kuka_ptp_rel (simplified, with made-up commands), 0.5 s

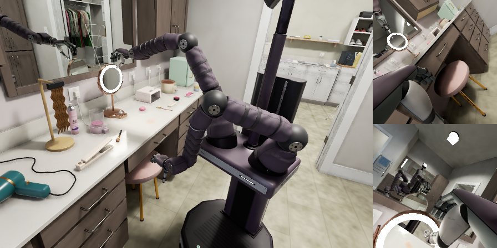R joints 19 12 -56 85 6 -9 3, 253 -932 1200, 22 -61 -76, 14 -75 65, 37, tips 15 16 139, 21 68 141, 4 67 141, -13 68 136, -27 70 121. L joints -48 79 0 109 -49 -44 -13, 309 -344 707, 2 -39 -92, 30 88 -36, 114, tips 15 24 137, 21 -109 141, 4 -109 140, -13 -110 136, -28 -108 120. Torso joints 524. Camera 897 398 1474, -65 -63 -44, -72 69 8

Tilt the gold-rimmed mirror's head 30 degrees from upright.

R: PTP_REL {A1 34.99, A2 -1.30, A3 37.44, A4 -2.13, A5 -43.78, A6 2.56, A7 31.03}
R: GRIP(36.7)
